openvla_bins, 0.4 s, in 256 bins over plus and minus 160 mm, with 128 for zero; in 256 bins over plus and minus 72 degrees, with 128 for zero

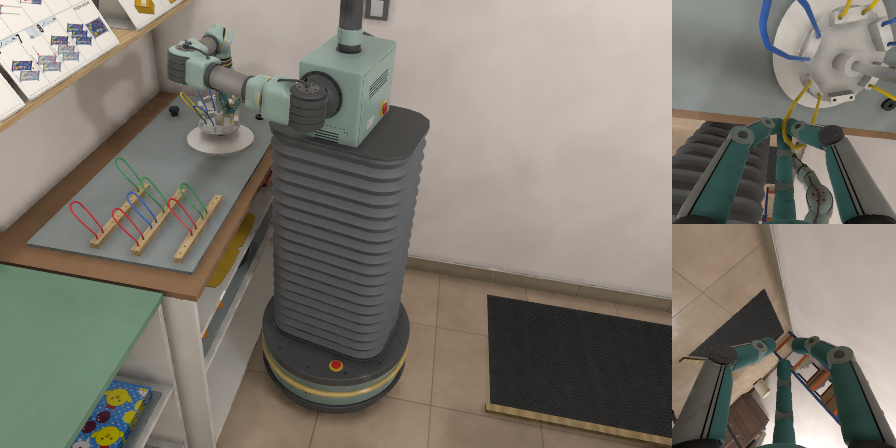R 252 -10 2219, 75 34 56, 56 -78 -28, 22, tips 0 -19 146, 16 10 147, -16 10 147. L -355 -381 1867, 1 78 63, -47 -55 69, 0, tips 0 8 146, 6 -3 146, -6 -3 146. Base. Camera 1781, 5 -80 -60

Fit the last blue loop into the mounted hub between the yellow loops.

128 128 128 128 128 128 40 128 128 128 128 128 128 128 128 128 73 127 125 125 177 165 0 128 128 128 128 128 128 128 128 128 128 128 128
